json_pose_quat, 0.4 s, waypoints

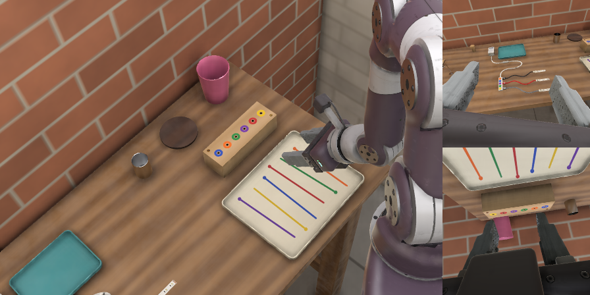R 183 -495 129, 54 -46 -71, 65 76 0, 53. L 335 44 301, 62 -73 -29, -78 -56 -27, 94. Camera 276 134 1098, 5 -55 -83, -100 3 -8
{"right": {"position": [0.183, -0.495, 0.129], "rotation": [0.360, 0.320, 0.866, -0.132], "gripper": 0.053}, "left": {"position": [0.335, 0.044, 0.301], "rotation": [0.171, 0.675, -0.436, 0.570], "gripper": 0.094}}

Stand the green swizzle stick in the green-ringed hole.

{"right": {"position": [0.171, -0.510, 0.057], "rotation": [0.360, 0.327, 0.864, -0.132], "gripper": 0.040}}
